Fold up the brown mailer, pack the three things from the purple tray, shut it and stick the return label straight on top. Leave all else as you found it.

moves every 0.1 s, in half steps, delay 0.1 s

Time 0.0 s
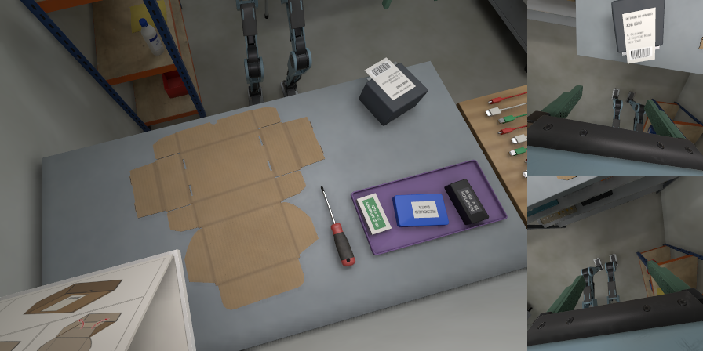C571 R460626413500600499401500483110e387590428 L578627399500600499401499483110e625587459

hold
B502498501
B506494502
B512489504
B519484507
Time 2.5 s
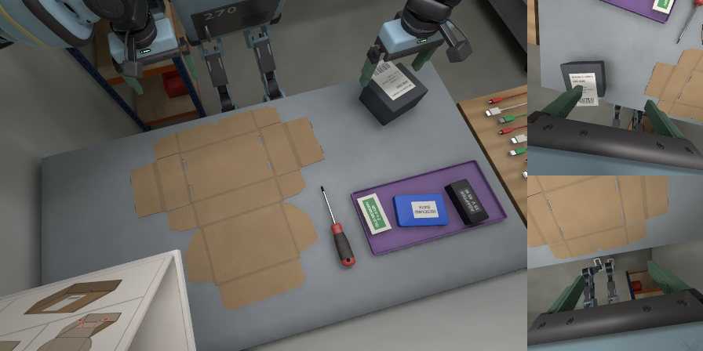C571 R440626346500600499404500471110e365590351 L559627347500600499405499470110e597587413

hold
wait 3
L494502499499500503500
L487504499499498506500
L482504497499496510500
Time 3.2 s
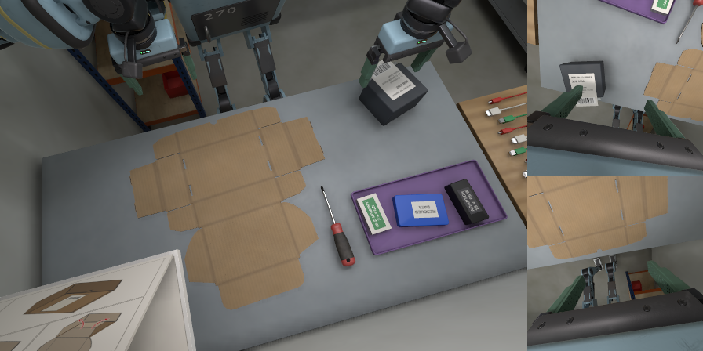C571 R440626346500600499404500471110e365590351 L558627347499600499405499470110e597587413

L475504497499496513500e500500500
L469506496498494515500e500500500
L462506496500492519500e500500500
L457506496500490522500e500500500
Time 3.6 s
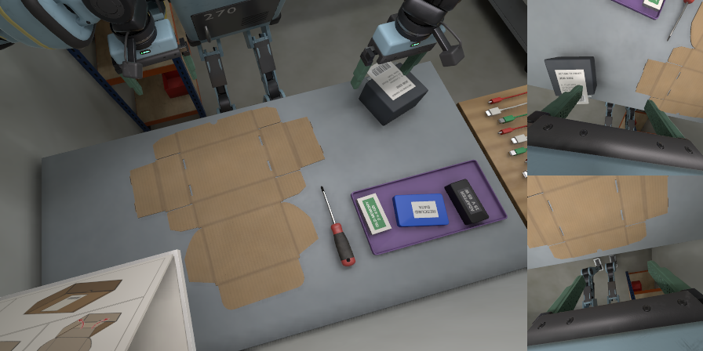C571 R440626346500600499404500471110e365590351 L553628346490599498406490467110e597588413

L450504496499488524500e503504501
L446502497499488529500e504510500
L440498495502486532500e503506501
L435494494504482536500e502506499
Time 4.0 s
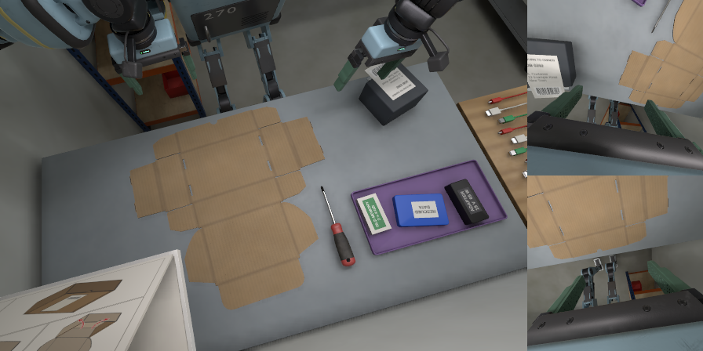C571 R440626346500600499404500471110e365590351 L542629345472596496413473459110e598589413

L432490494506478539500e503506501
L430486495510476541500e504510500
L431478492511474543500e504510500
L431472489515470545500e503506501
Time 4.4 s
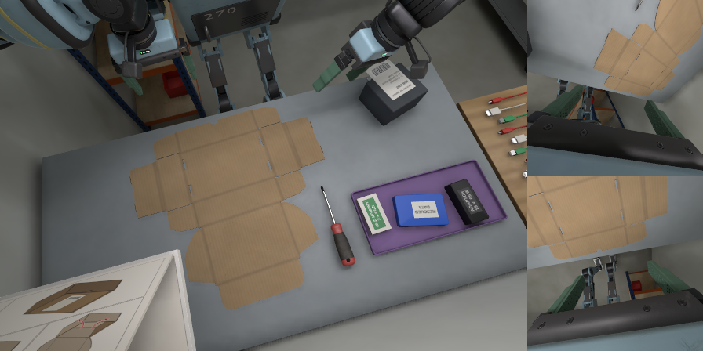C571 R440626346500600499404500471110e365590351 L527627344447584494431452445110e598590412

L435468487518468548500e504512500
L439462482520466549500e504512500
L446458478525462550500e506512501
L454454472531460552500e504512500
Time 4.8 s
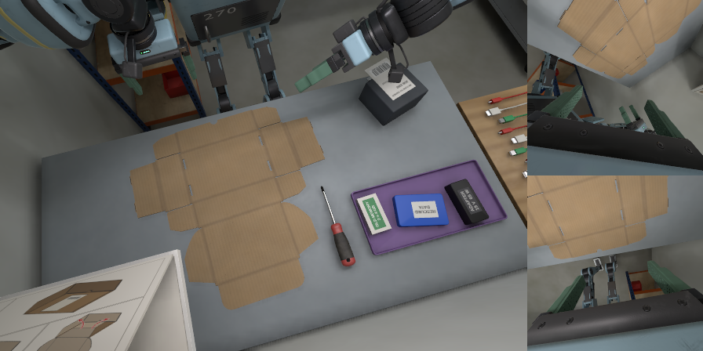C571 R440626346500600499404500471110e365590351 L513620341423562487466442425110e599592412

L463454464534458554500e504512500
L473458458537454555500e506512501
L487462454542454554500e506514501
L500468448544452555500e504514500
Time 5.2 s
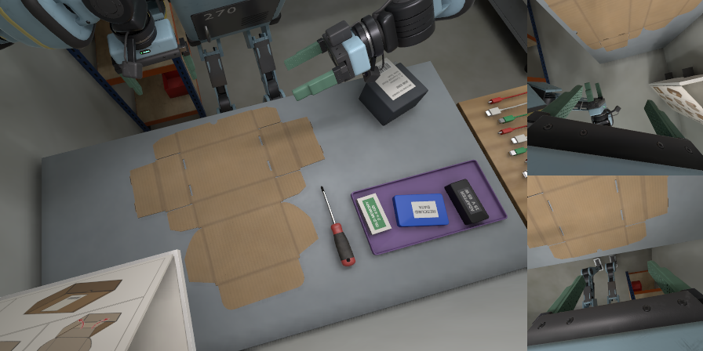C571 R440626346500600499404500471110e365590351 L504610333410533471515461409110e599594412

L511478443549450554500e506514501
L522492441552450552500e506514501
L535508440555448553500e506514501
L545522440557446552500
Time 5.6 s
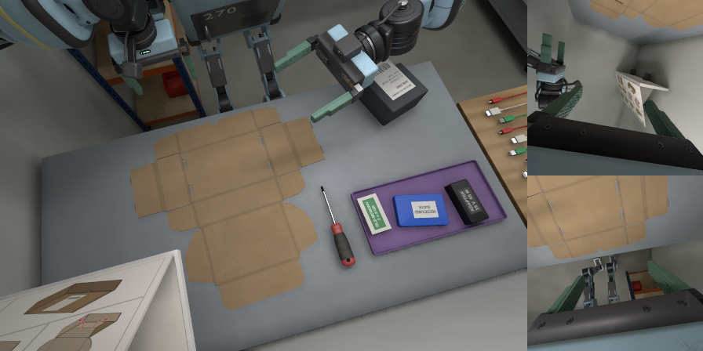C571 R440626346500600499404500471110e365590351 L506605321417512446555509417110e600597412

L554542447560446549500
L559560455562444546500
L565576468563442543500
L567590483565442542500
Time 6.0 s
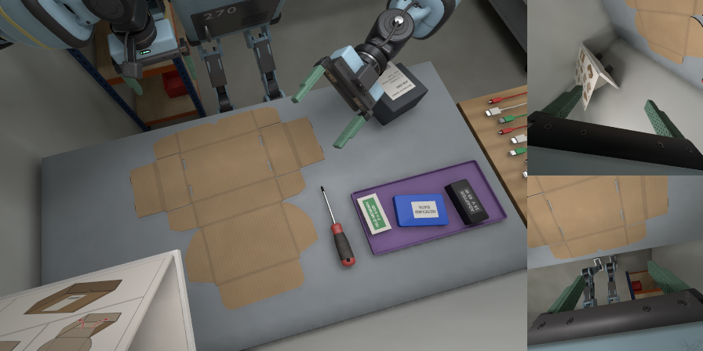C571 R440626346500600499404500471110e365590351 L518614309441515421567563461110e601599411

L568604499564440537500e504518500
L567614516565440532500
L570624531568436532500
L571626545571430533500
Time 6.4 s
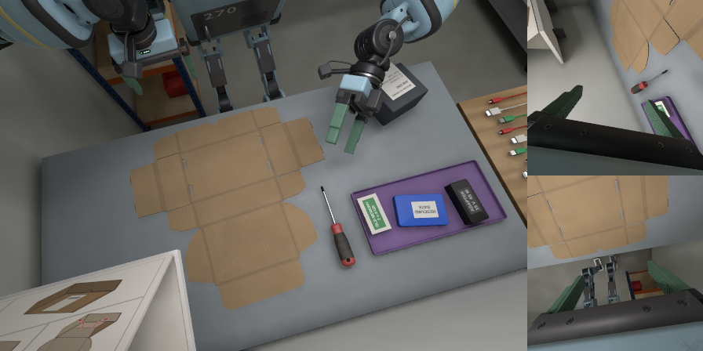C571 R440626346500600499404500471110e365590351 L533637309471543415547584527110e602602412

L566618555567426531500
L543578541551430532500e487504480
L514530517533436533500e484496475
L499504506526438533500e479490471
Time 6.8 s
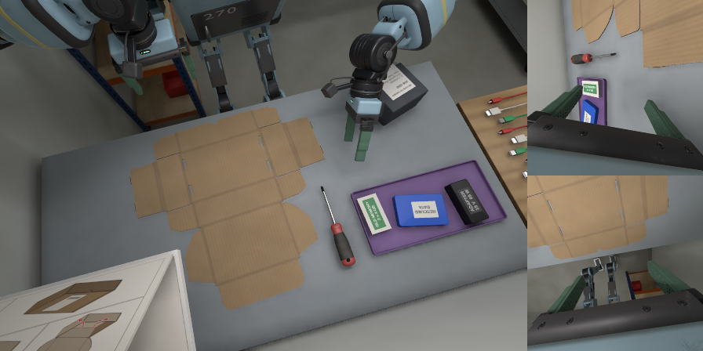C571 R440626346500600499404500471110e365590351 L546661319497576435497565576110e601605410

L493498504523440533500
L492502510521440529500
L490498511519442526500
L487498513520444523500
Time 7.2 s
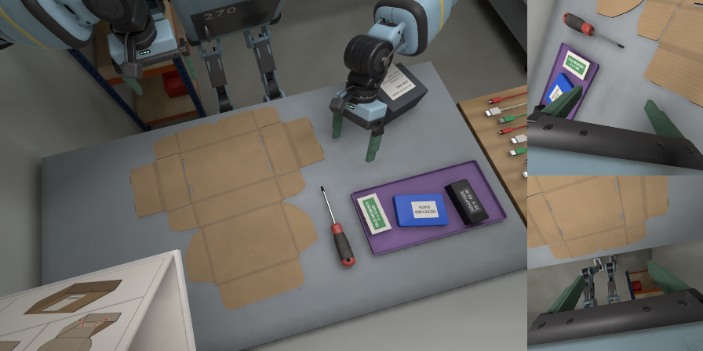C571 R440626346500600499404500471110e365590351 L545661321504586449447544572110e597604404

L485496514518446521500
L485496517517448520500
L483494518518450517500
L484494520517452515500
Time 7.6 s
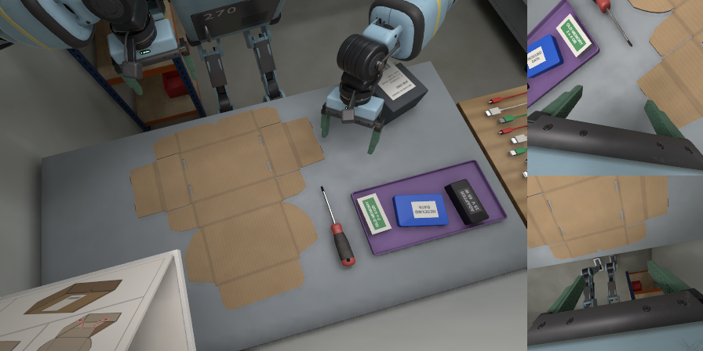C571 R440626346500600499404500471110e365590351 L542660324506593464415524547110e593604399

L483492518516456514500
L483492518516460511500
L481492519515462509500
L483492518514464507500
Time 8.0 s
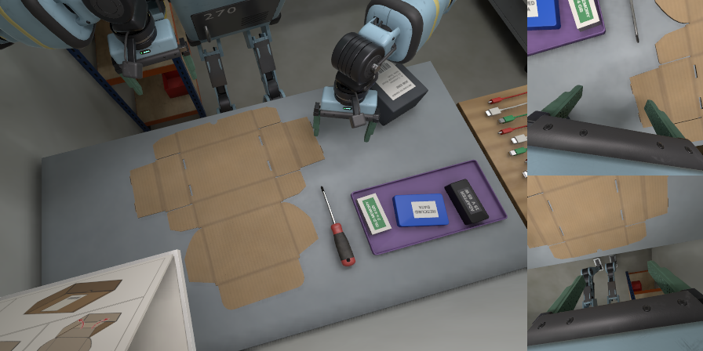C571 R440626346500600499404500471110e365590351 L538659329506597479402510517110e590603395

L485492517513468506500
L486492516512470504500
L486492516511472502500
L488492515511476502500
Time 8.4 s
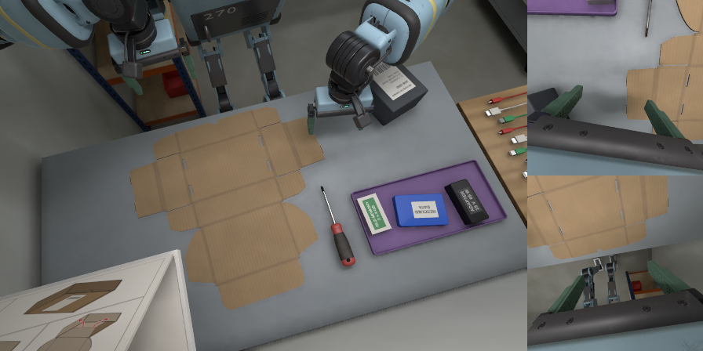C571 R440626346500600499404500471110e365590351 L535657333506599490400505492110e587602393

L490492514511480502500
L490492511508484502500
L491494508506486501500
L493496507506488501500e498506497
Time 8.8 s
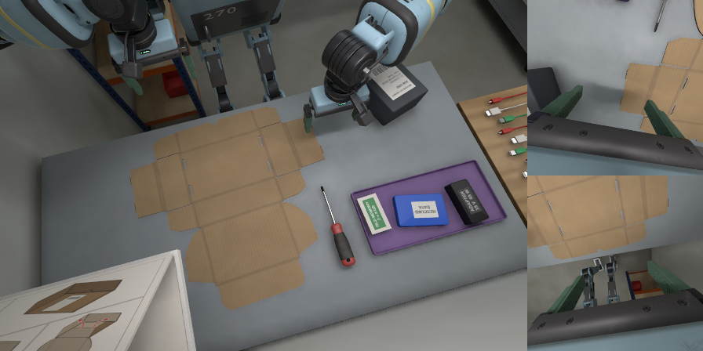C571 R440626346500600499404500471110e365590351 L532655336505600498403505476110e585601391

L496498505504492500500
L498500504502496499500
L498498501500498500500
hold
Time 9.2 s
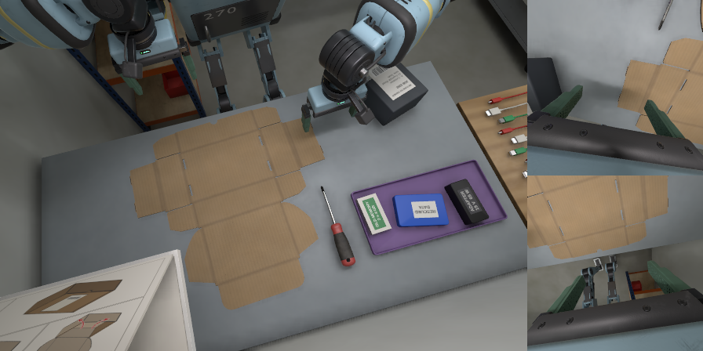C571 R440626346500600499404500471110e365590351 L531655337505600501405505470110e584602390

hold
hold
R490508488500500500460 L500502500500500500460
R477516472500500500460 L500504500500500500460
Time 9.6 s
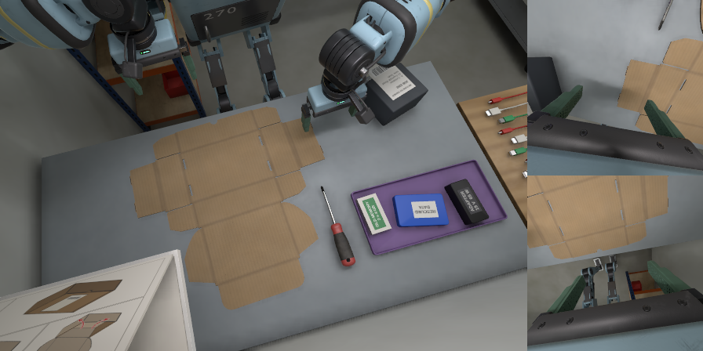C571 R440626345500600499404500470110e365590351 L531654337505600501405505470110e584601390

R460526452501500502460 L500506500500500500460
R446536435499500503460 L500506500500500500460
R439542427498500501460 L500510500500500500460
R437542427498500501460e469534518 L500512500500500500460
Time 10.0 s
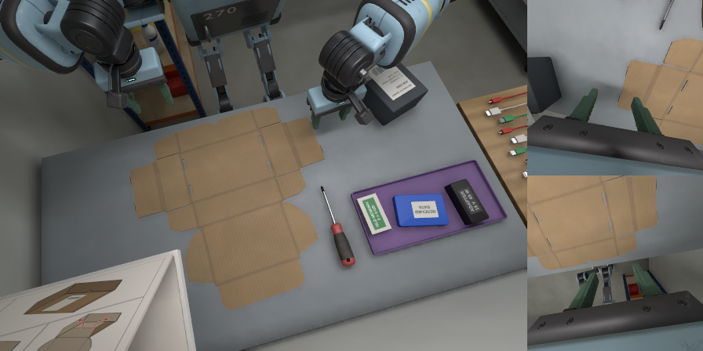C571 R430633334499600499404499470054e359596352 L531656337505600501405505470053e584602390

R438542426499500503460e475524516 L500514500500500500460
R438542426499500503467 L500516500500500500469
R437542424 L500518500
R437542424497500502500 L500518500
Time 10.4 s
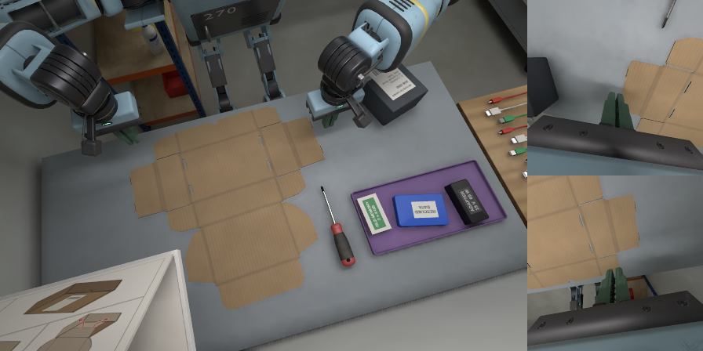C571 R416642317498600500404498470000e353603356 L531659337505600501405505470000e584604390

R437542424498500504500 L500514500
R441544426 L501512502
R448552434 L500510500
R457560447497500502500e502510496 L500508500
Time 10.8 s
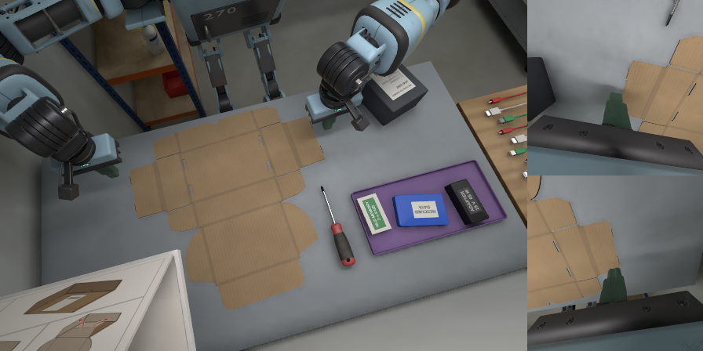C571 R403652301496600500405496471000e352608356 L531662337505600501405505470000e585605390

R475554468e501510497 L500506500
R494540490498500501500e501512497
R502524499
L500500500
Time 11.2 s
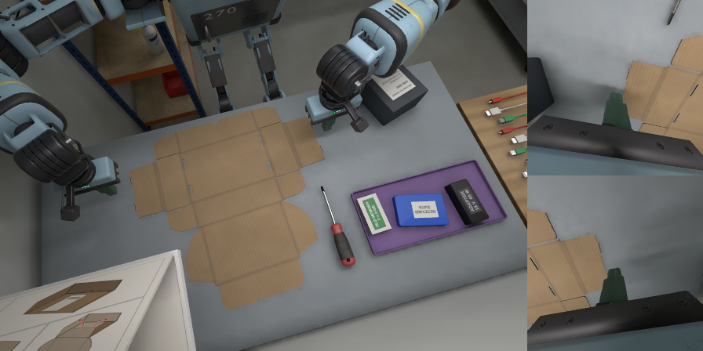C571 R398663295495600499405495471000e352611355 L531663337505600501405505470000e585606390

hold
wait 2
R502510499 L498510501
R503522501 L499522503
R504532500 L499536503
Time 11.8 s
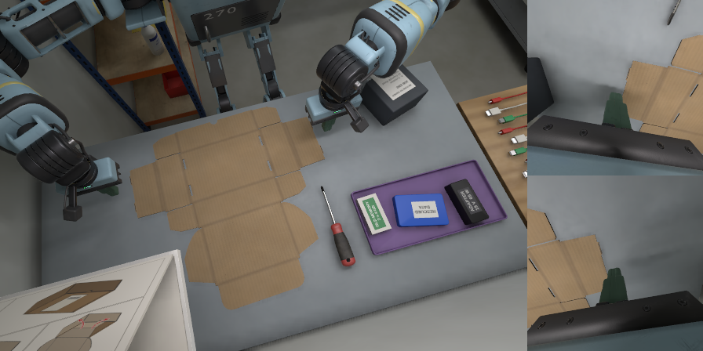C571 R399664295495600499405495471000e352611355 L531664337505600501405505470000e585606390

R504540500 L499542503
R506542501 L497544502
R504538502 L497540499
R503530501 L497532499
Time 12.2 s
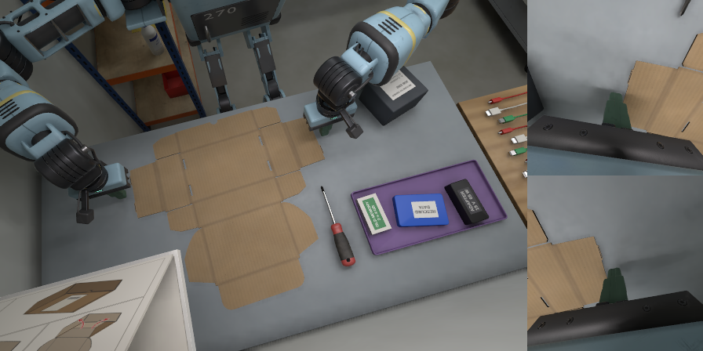C571 R400672295495600499405495471000e352614355 L531672337505600501405505470000e585611389

R501524502 L497522499e499506498
R501512502 L498512501e495498496
R500508500 L498512501
hold
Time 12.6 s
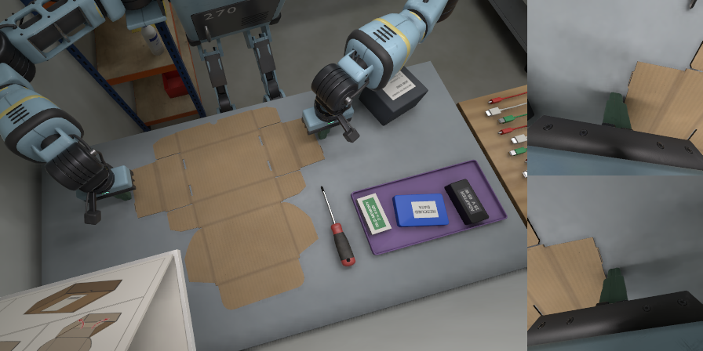C571 R400676295495600498405495471000e352615355 L531676337505600501405505470000e584612389

hold
R512506504 L486508497
R523504507 L477506493
R521502508 L477502493501500502500
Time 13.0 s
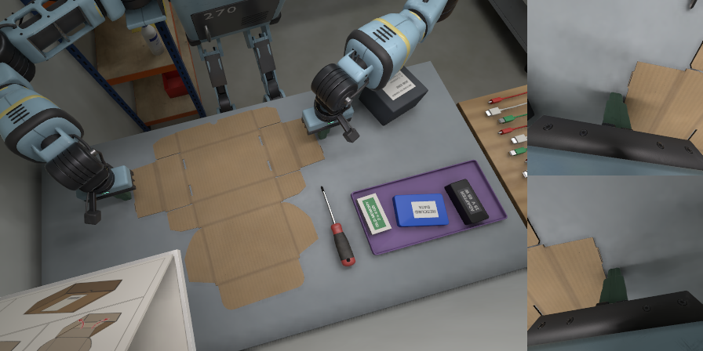C571 R401676296495600498404495471000e353615354 L530676337505600501405506470000e584612388

R508498502 L488498496
R508490502 L488490496
R511478502 L486478497
R515468505501498497500 L485468498
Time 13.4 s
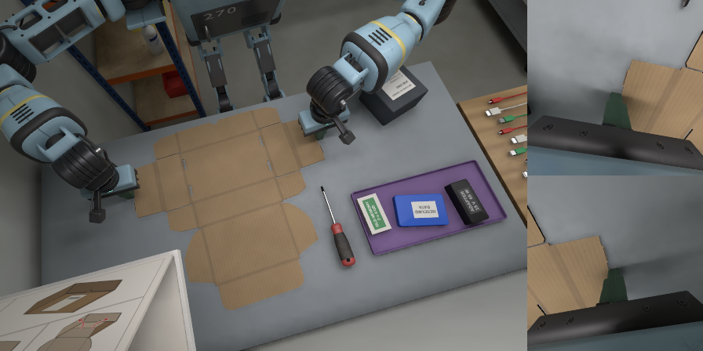C571 R402675296494600498404494471000e353615354 L528676336506600502405507469000e582612387

R520462506 L481462496
R526460507e506482494 L474460493
R530462509e510480494 L470460491e488490493
R531470508 L467468490e480484487
